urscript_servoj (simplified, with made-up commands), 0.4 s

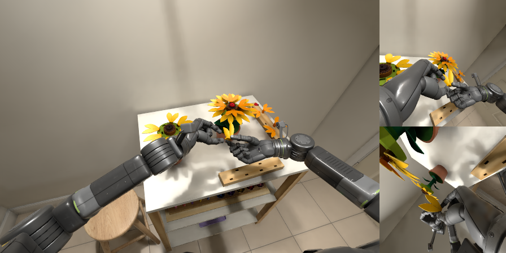R joints 0 56 -14 94 141 -61 80, 404 -249 999, 24 84 49, 19 45 -87, 2, tips 15 33 124, 16 58 126, 7 44 72, -10 41 64, -21 40 58. L joints 45 11 -67 105 19 -43 97, 408 -205 1028, -9 -87 -48, -99 15 -8, 10, tips 15 -29 125, 15 -64 126, 7 -44 74, -10 -40 66, -22 -39 59. Torso joints 363. Base. Head -14 46. Camera 71 -23 1456, 67 -17 -72, -25 -97 0
right: servoj([-0.0060, 0.9803, -0.2371, 1.6342, 2.4687, -1.0577, 1.3932])
right: rq_move(248)
right: set_thumb([0.015, 0.033, 0.124])
right: set_index([0.016, 0.058, 0.126])
right: set_middle([0.007, 0.044, 0.072])
right: set_ring([-0.010, 0.041, 0.064])
right: set_little([-0.021, 0.040, 0.058])
left: servoj([0.7796, 0.1982, -1.1698, 1.8290, 0.3303, -0.7459, 1.6959])
left: rq_move(230)
left: set_thumb([0.015, -0.029, 0.125])
left: set_index([0.015, -0.064, 0.126])
left: set_middle([0.007, -0.044, 0.074])
left: set_ring([-0.010, -0.040, 0.066])
left: set_little([-0.022, -0.039, 0.059])
set_torso([0.363])
set_base([0.000, 0.000, 0.0000])
set_head([-0.2497, 0.7986])

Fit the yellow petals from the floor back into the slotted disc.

right: servoj([-0.0062, 0.9803, -0.2367, 1.6333, 2.4691, -1.0586, 1.3927])
right: rq_move(254)
right: set_thumb([0.015, 0.035, 0.123])
right: set_index([0.016, 0.057, 0.125])
left: servoj([0.7924, 0.2151, -1.1617, 1.8510, 0.3537, -0.7581, 1.6925])
left: set_thumb([0.016, -0.030, 0.125])
left: set_index([0.015, -0.065, 0.126])
left: set_little([-0.021, -0.039, 0.059])
set_base([0.000, 0.000, 0.0002])
